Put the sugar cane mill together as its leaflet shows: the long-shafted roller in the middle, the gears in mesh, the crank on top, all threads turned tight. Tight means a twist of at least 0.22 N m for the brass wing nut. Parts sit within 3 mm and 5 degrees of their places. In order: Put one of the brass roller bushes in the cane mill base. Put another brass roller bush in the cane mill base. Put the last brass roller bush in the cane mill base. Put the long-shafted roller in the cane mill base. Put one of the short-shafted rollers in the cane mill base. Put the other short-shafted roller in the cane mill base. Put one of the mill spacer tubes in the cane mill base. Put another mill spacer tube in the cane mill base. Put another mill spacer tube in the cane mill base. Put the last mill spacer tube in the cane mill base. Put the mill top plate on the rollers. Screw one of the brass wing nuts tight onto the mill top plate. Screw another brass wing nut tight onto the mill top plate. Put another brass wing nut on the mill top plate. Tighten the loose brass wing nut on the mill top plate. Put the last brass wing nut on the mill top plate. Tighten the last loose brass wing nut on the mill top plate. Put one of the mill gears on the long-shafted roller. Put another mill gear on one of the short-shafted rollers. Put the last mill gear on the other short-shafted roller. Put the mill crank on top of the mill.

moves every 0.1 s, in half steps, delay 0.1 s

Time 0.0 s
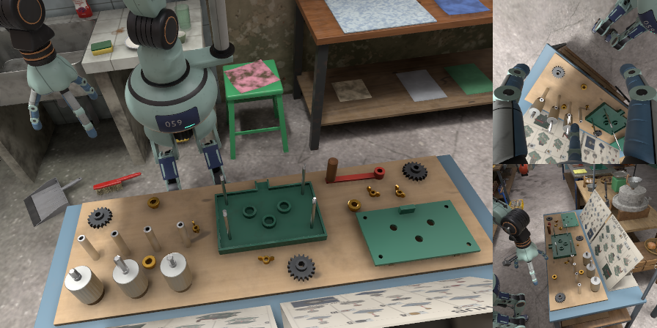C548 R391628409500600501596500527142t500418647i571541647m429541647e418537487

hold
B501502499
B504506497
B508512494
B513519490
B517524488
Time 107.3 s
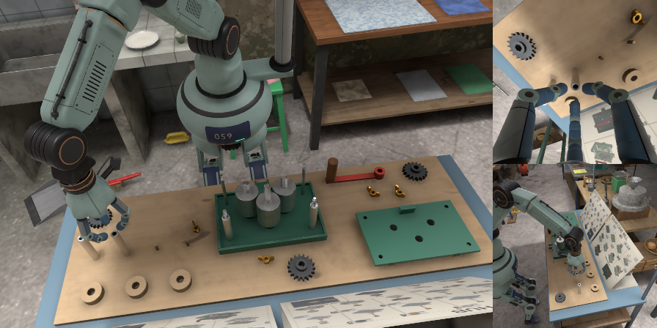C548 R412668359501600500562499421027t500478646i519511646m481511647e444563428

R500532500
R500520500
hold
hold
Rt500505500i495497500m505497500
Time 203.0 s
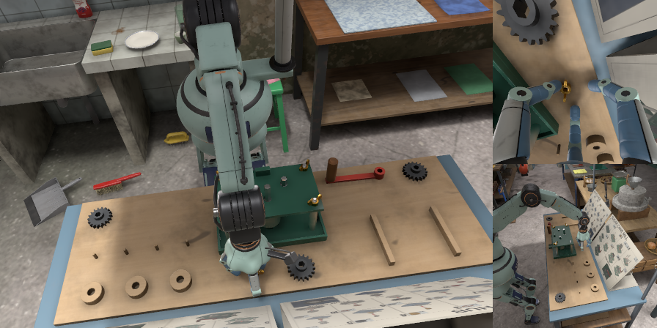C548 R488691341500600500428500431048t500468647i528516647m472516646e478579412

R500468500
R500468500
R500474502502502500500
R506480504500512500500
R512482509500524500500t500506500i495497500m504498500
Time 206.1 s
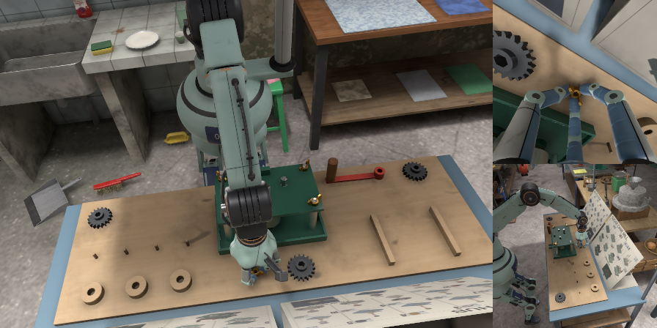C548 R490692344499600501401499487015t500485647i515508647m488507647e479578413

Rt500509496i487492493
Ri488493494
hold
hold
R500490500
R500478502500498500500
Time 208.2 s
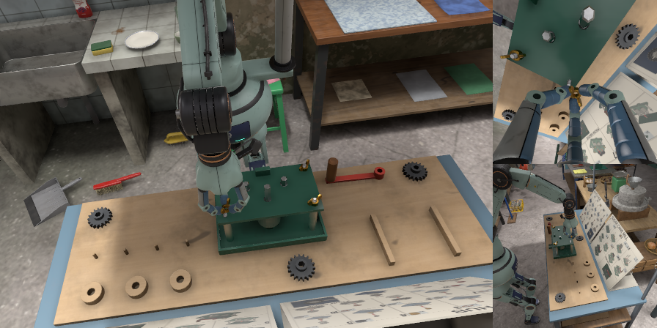C548 R476655363500600499524499403013t500487646i514508647m488507646e471549440

hold
Ri487493493m511495494
R500500500502500500500
hold
R500500500500500500500
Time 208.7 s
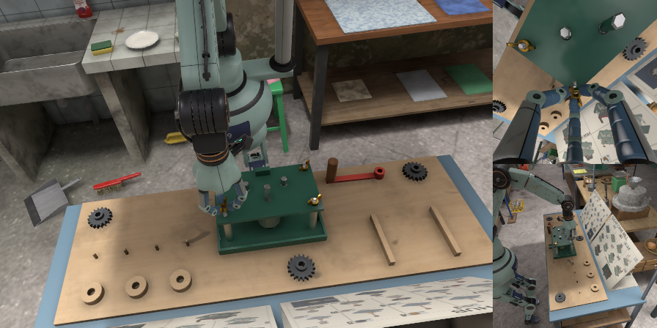C548 R475656364499600500533500405013t500487646i514508646m488507646e471550440

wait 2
R500502500
R500506502
R498508502
R498510502
R500510502
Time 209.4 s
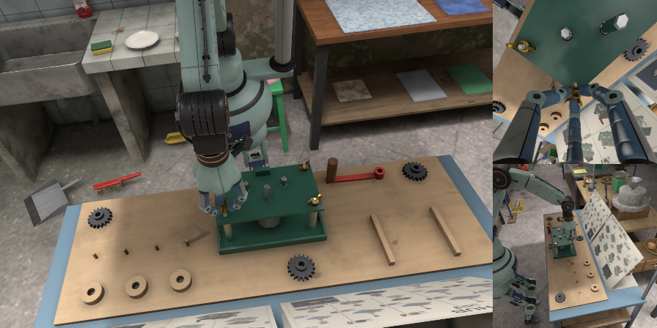C548 R475658365499600500533500405013t500487646i514508646m488507646e470550439

R500510502
R500510500
R500510500i488493494m512496495
R500510500
R500510500
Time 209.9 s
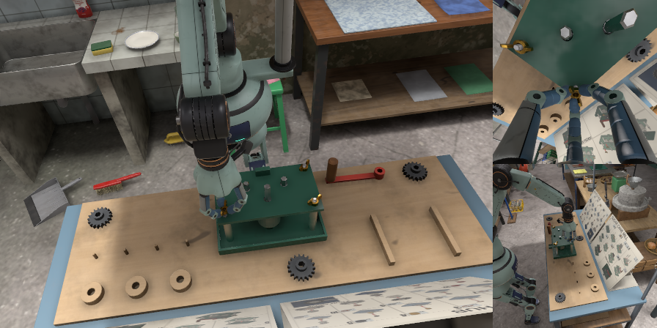C548 R475660365499600500533500405013t500487646i514508647m488507646e471551438

R500510500
R500508500
R500506500
hold
hold
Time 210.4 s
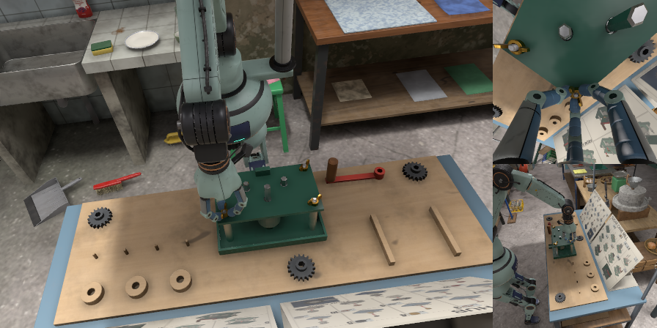C548 R475662365499600500533500405013t500487646i514508647m488508647e471551437

R502502498t500504498i493497497m506497497
R502502496t500499500i499500500m501500500
R504502494t500498500i502501500m498501500
R504500494t500497500i504502500m496503500
R504498494t500490500i509506500m490507500
R504498494t500484499i511507500m485511499
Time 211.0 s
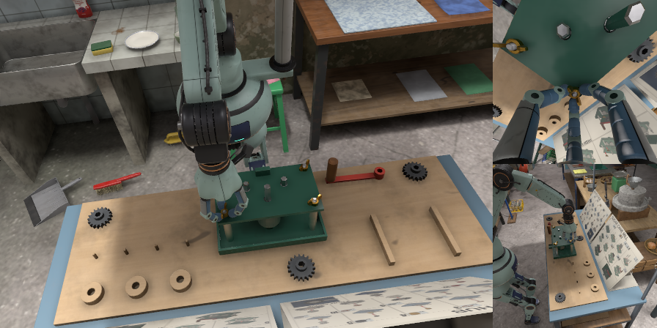C548 R475662364499600500533500405019t500482647i516509647m485507647e471552437

R504496494t500484499m485511499
R502494494t500490500i505503500m493505500
R502492496t500499500m499500500
R504492496t500503501
R520496495m502498500
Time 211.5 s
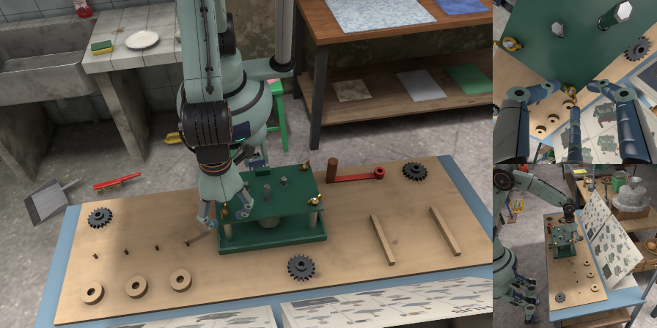C548 R476661363499600500533500405048t500467646i526515647m472517646e471552437

R537500492t500502500
R535500476
R520500461t500502499
R498500458t500504499
R478500463
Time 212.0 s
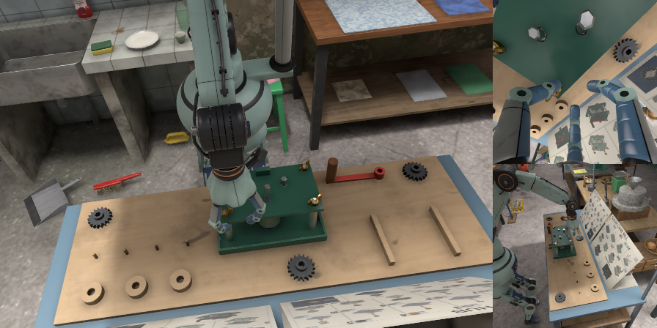C548 R482660357499600500533501406047t500467647i526515647m474515646e473556432

R461500480t500506499
R454500499t500505499
R463502524t500502499
R478502541t500499500
R502502544t500496501
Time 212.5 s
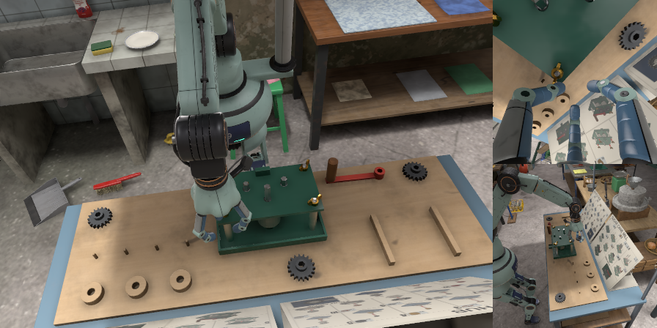C548 R473660356500600500532500405040t500476645i526515647m474515646e470554433

R522502537t500494502
R537502520t500493502
R544500500t500493502
R539500478t500496501
R522500461
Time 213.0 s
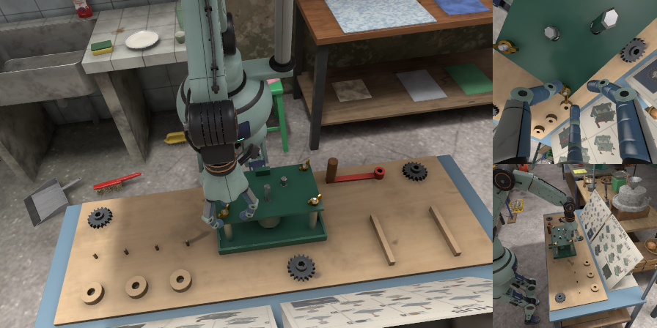C548 R481661361499600500533500406046t500467647i526515647m474515646e473553435

R498500458t500502500
R478500463t500504499
R461502480t500506499
R454502499t500506499
R461500522t500505499
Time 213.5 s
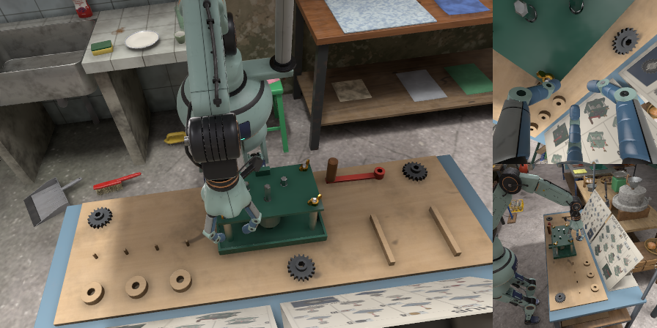C548 R477661353499600500532500405045t500469647i526515647m474515646e471557430

R476502539
R502502544t500497500
R522502539t500495501
R537500520t500494501
R544500498t500495502
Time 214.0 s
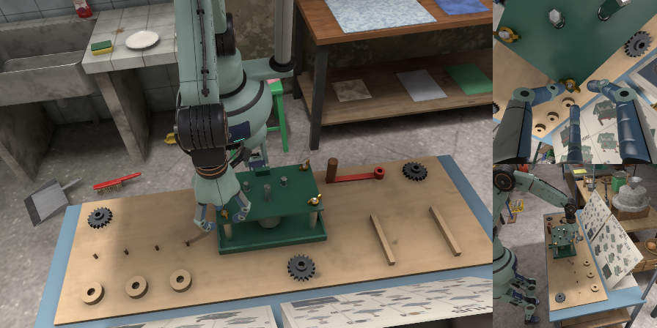C548 R476661362499600500533500405043t500472646i526515647m474515646e471552436

R537502478t500497501
R522500461
R498500458
R478500463t500504499
R461502480t500505499
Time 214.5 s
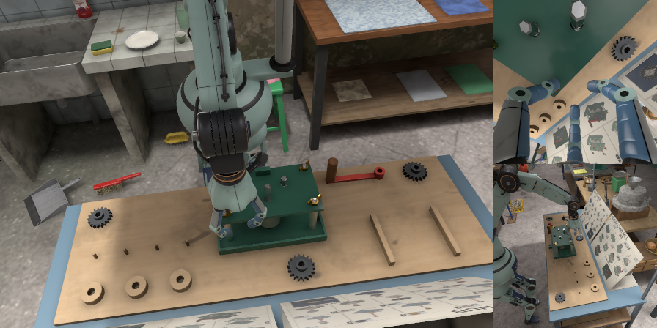C548 R481661355499600500533501405048t500465648i526515647m474515646e473557430

R454502499t500506499
R459502522t500505499
R476502539
R500500544
R520500541t500496501
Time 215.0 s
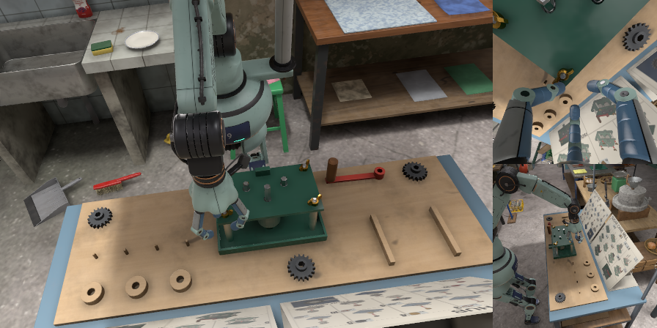C548 R473661358500600500532500405041t500475645i526515647m474515646e470553434

R519502525t500494502
Rt500494502
Rt500496501
Rt500497500
hold
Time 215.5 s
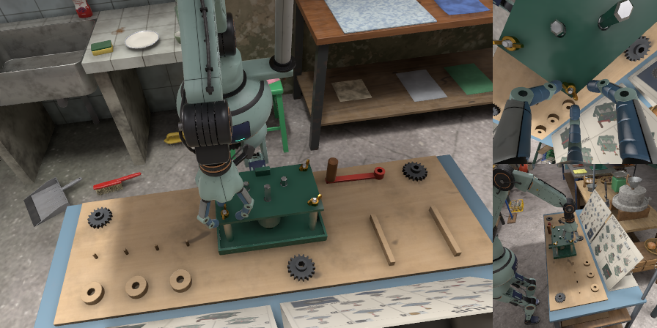C548 R476661363499600500533500405046t500468647i526515647m474515646e471552436

Rt500499500
R510500499t500502500
R530500494
R539500482
R530500468t500503499
R508500460t500504499
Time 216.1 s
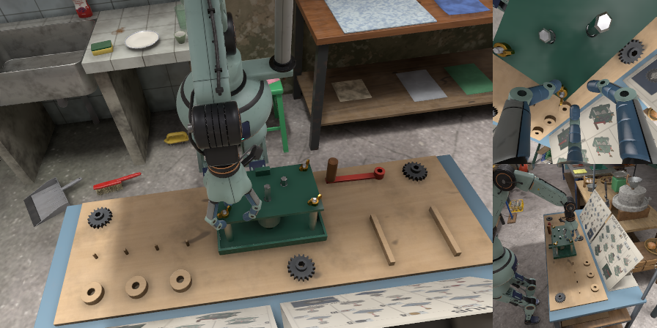C548 R481661360499600500533500406046t500467647i526515647m474515646e473554434

R486500459
R470500470t500506499
R459500490t500506498
R457502514
R468502534
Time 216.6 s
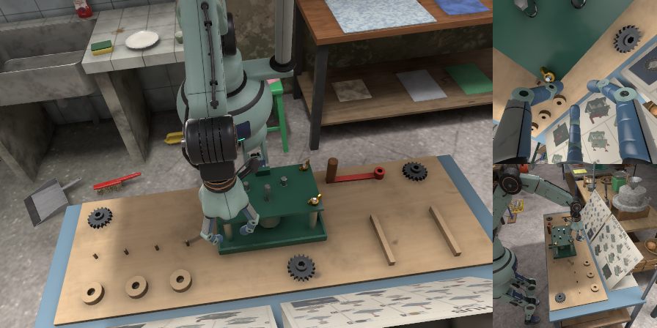C548 R476661353499600500532500405042t500474645i526515647m474515646e471556431

R488500541t500497501
R512502541t500495502
R520504533t500507502i489494500m510494500
R513506521
R503504510t500508501i489494500m510494500
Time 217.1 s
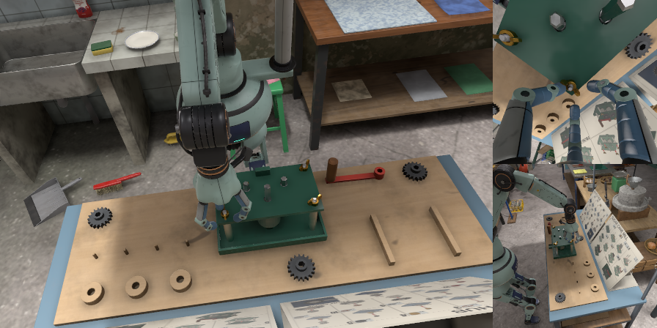C548 R475662363499600500533500406033t500478646i522513647m477513647e471552436

R502506504t500499500m505497500
R502508504t500501500i498499499m502499499
R502506506t500504498i495497497m505498497
R500504506t500509497i492495495m509496495
R500502506i491495495m511495495
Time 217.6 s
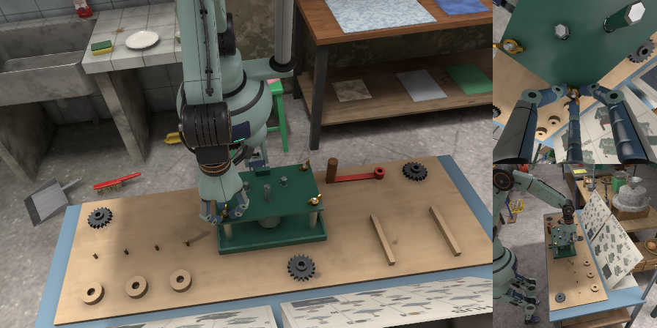C548 R475663364499600500533500406018t500483646i513508646m483509646e471552437

R500500504500516500500t500507497i492495496
R500500502500544500500t500503499i495496497m504499499
R502500502500564500500i494495497m504499499
R502500502500570498500t500504498i492494496m505499498
R500500500500572498500i491493495m507498497
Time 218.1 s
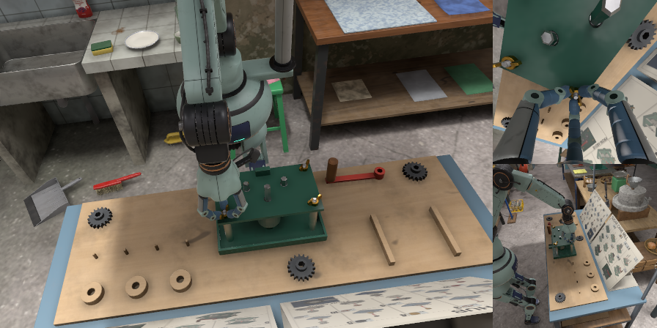C548 R475663365499600500498500400013t500486645i512508645m486507645e471551437

R500500500500572500500i492493496
R500500500500572500500t500503499i494495497m504499499
R500500500500572500500t500502499i496498498m502499499
R500500500500572500500
R500502500500570500500t500502499i495499498
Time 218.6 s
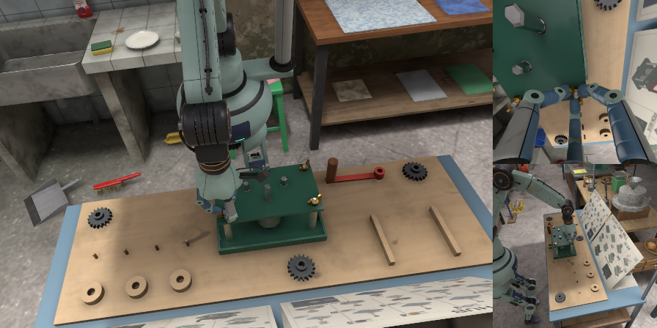C548 R475663365499600500436500424013t500485646i514506645m488507644e471551437

R500502500500570498500t500501499i496499499m499500500
R500502498500572498500t500502499i494499498m500499500
R500502498500572500500t500503499i493498498m501499500
R502502496500572500500
R500502496500562500500i491499497
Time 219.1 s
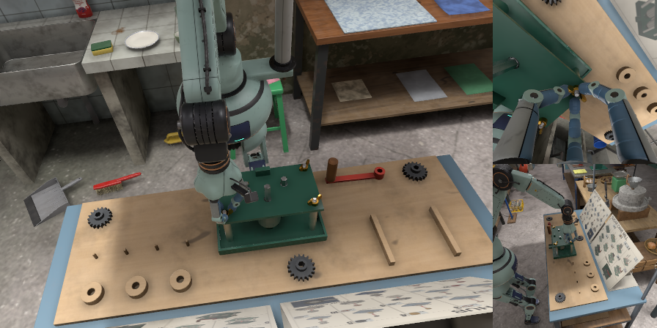C548 R475663366500600500402500480015t500485646i517505646m489506644e471551438

R500502494500544500500
R498502492500528500500
R498502498500494500500t500503498
hold
hold
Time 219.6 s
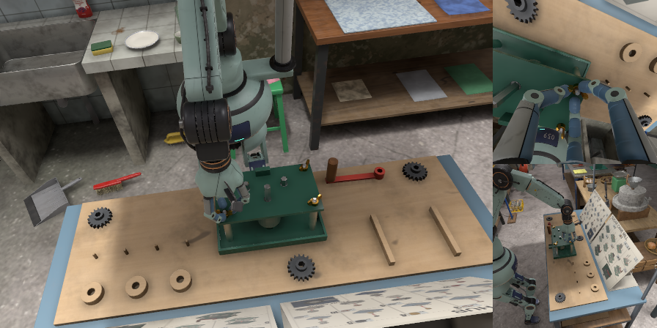C548 R475663366499600500400499501015t500485646i518505646m490506644e471551438

hold
hold
R500500498500494500500i491499497
R500498498500488500500t500501499i494500498m498501500
R500498498502484500500t500497500i498503500m494503502
R500498498502486500500t500495501i501504501m492505503
